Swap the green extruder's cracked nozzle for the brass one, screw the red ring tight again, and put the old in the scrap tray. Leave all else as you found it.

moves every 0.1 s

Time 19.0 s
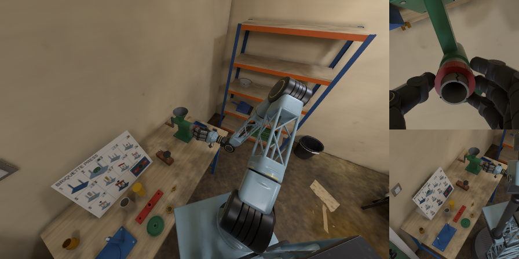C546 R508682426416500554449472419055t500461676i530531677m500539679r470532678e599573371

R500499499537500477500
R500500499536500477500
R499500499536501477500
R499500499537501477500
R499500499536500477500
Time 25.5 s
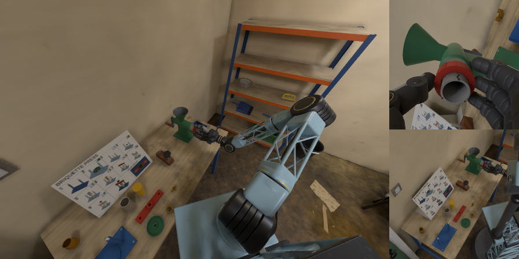C546 R507681426416500554516596525054t500462675i530531677m500539678r470531677e625587359

R500501500532500480500t500523494i500490498m500485497r500491498
R500502500535500478500t500519495i500495499r500496499
R501502500536500476500t500515497i500499500m500487498r500499500
R501502501537500476500t500511498i500502501m500489499r500502501
R501501501537500476500t500510498i500503501m500490499r500503501
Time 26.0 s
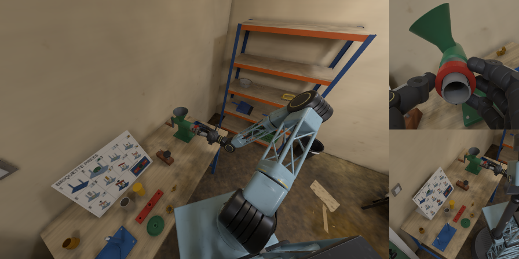C546 R508681426416500554547550573054t500462675i530527676m500540678r470528677e621584362

R501501501537500477500t500508499i500504501m500491499r500503501
R501501501537500476500t500507499r500503501e494496503
R501501501537500476500
R501501501537500476500
R500501501537500477500
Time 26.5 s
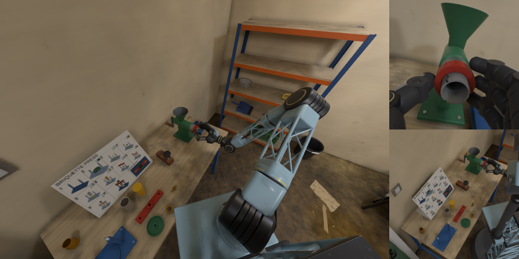C546 R508682426416500554552474581055t500461676i530530677m500539678r470531678e617581363

R501500501537500477500
R500500501537500476500
R500500501537500476500
R501500501537500476500
R500500501537500477500
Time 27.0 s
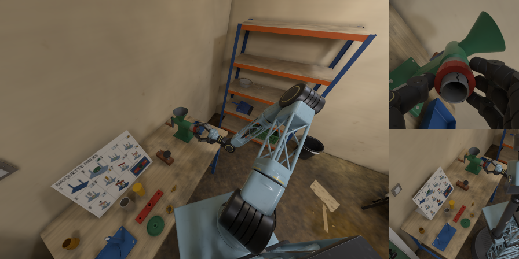C546 R508682426416500554527414543055t500461676i530530677m500539678r470531678e611578366

R500500500537500477500
R500499500537500476500
R500499500537500476500e492495503
R500500500537500476500
R500500500537500477500
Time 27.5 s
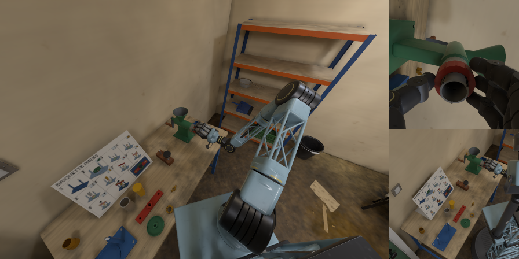C546 R508682426416500554486403478055t500461676i530530677m500539678r470531678e606576368

R500499500536500477500
R500499500536500477500
R500499500536500476500
R500500500537500476500
R500500499537500477500
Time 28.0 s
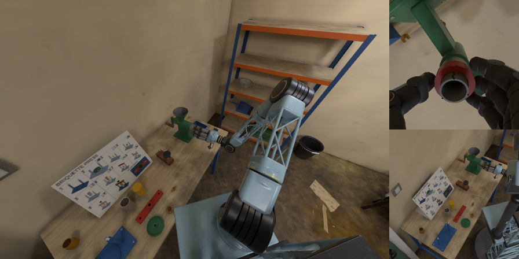C546 R508682426416500554453450427055t500461676i530530677m500539678r470531678e600574370

R500500499536500477500
R499500499536500477500e492495502
R499500499536500476500
R500500499536500477500
R499500499537500477500
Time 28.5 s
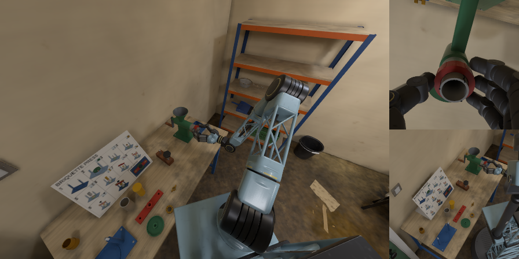C546 R508681426415500553448526418055t500461676i530530677m500539678r470531678e595571372

R500500499537500477500
R500500499535501478500
R499501499531501480500
R499501499523500485500
R499501499511500493500
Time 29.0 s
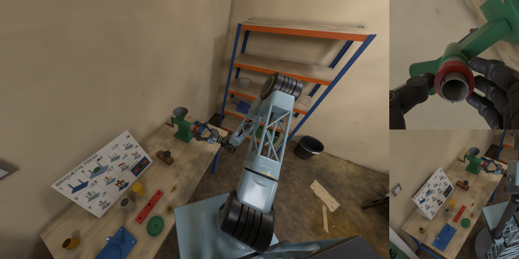C546 R508681426416500554466578447055t500461676i530530677m500539678r470531678e589570374

R500501499503500498500
hold
hold
R499501499510500494500t500505499m500496499
R499501499520500487500t500501500m500500501
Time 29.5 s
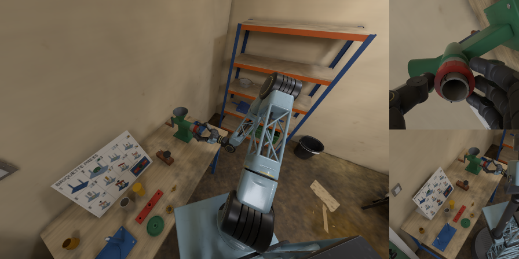C546 R508681426416500554472585456055t500460676i530530677m500539678r470531678e588570374

R499501499522500486500t500499500m500501500
R499501499516500490500i500501500r500501500
R500501500503500498500t500499500i500502500m500501500r500502500
R500501500489500507500t500499500i500503500m500502500r500503500
R500500500478500514500t500496500i500506500m500505500r500506500e511503497
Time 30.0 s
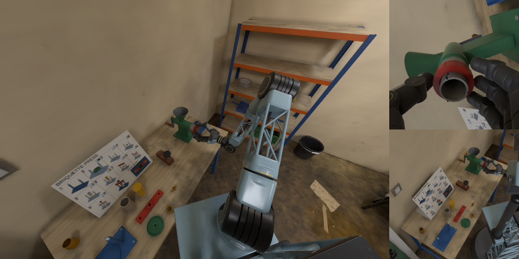C546 R508682426416500554475589462060t500458676i530532677m500540679r470533678e587569375

R500500500471501518500t500492499i500512500m500508499r500512500
R500500500466500521500t500490499i500512500r500512500
R500500500464500523500t500495500i500510501m500504500
R500500500463500524500t500499500m500501500
R501500500463500523500m500499500
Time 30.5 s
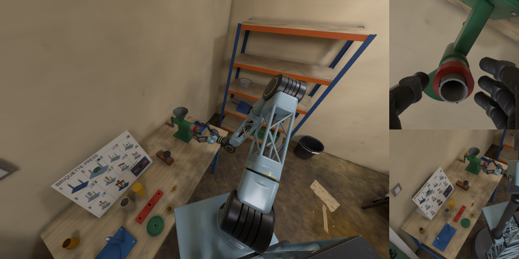C546 R508682426416500554449535421074t500450676i530546678m500548678r470545678e593571373

R500499500463500523500t500502500
R500499500463500523500e513505495
R500500500463500524500
R501500500463500524500
R500500500463500523500
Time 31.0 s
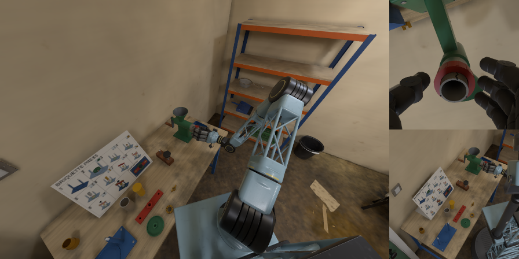C546 R508682426416500554451457424072t500451676i530546678m500547678r470546678e599573371

R500500500463500523500
R500500499463500524500
R500500500463500524500
R500499500463500523500e513505494
R500499500463500523500
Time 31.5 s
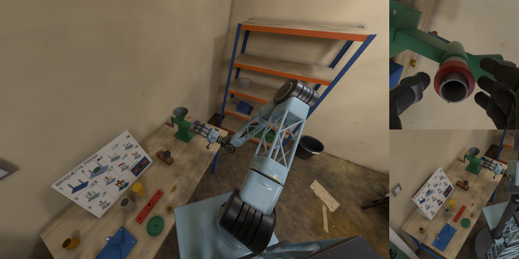C546 R508682426416500554482405473072t500451676i530546678m500547678r470546678e605575368

R500500499463500524500
R500500500464500523500
R500500500465500523500
R500500500465500523500
R500500500465500523500
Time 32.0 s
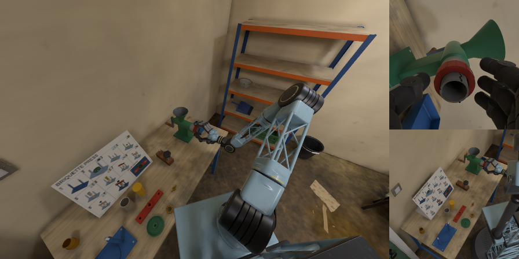C546 R508682426416500554524410536072t500451676i530546678m500547678r470546678e610578366

R500499500465500522500
R500500499465500522500
R500500499465500523500
R500500500465500523500
R500500500465500522500e512506494
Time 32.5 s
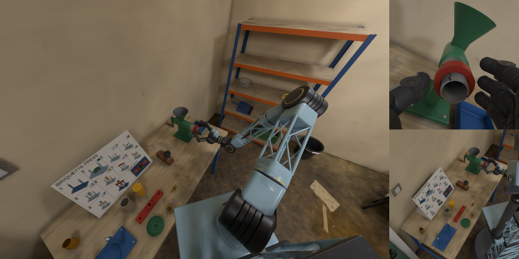C546 R508682426416500554551465579072t500451676i530546678m500547678r470546678e615580364

R500500500464500522500
R500499500464500523500
R500500500465500523500
R500500500465500523500
R500500500465500523500
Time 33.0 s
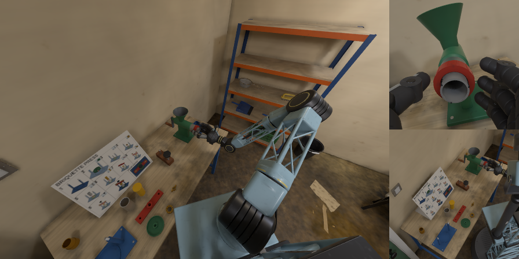C546 R508682426416500554550540577072t500451676i530546678m500547678r470546678e620583362

R500500500465500522500
R501500500467500521500
R500499500471500519500
R500500500482500512500
R500500500493500504500
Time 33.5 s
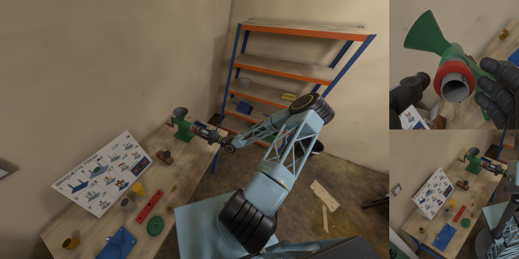C546 R508682426416500554530582548072t500451676i530546678m500547678r470546678e623586360

hold
R500500500500500500500
hold
R500500500499500501500t500501500i500498500m500499500r500499500
R500499500491500506500t500505500i500495500m500495500r500495500
